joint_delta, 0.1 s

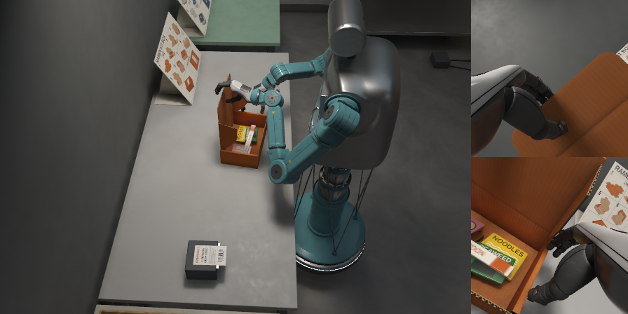R joints 16 31 -36 124 14 -77 51, 417 -132 97, 0 21 -98, 100 1 1, 71, tips 14 5 125, 23 93 125, 4 90 125. L joints 34 15 -54 125 -32 -74 52, 506 27 304, 74 -9 -67, -66 9 -74, 40, tips 15 -19 125, 21 -74 126, 4 -74 125. Torso joints 366. Base. Camera 130 1323 1485, 16 -63 -76, -97 -23 -2

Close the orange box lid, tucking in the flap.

R509493493472521485492499t502499500i499497501m500500500 L500501501497501504502499t500499500i500500500m500501500 T499 B500500500
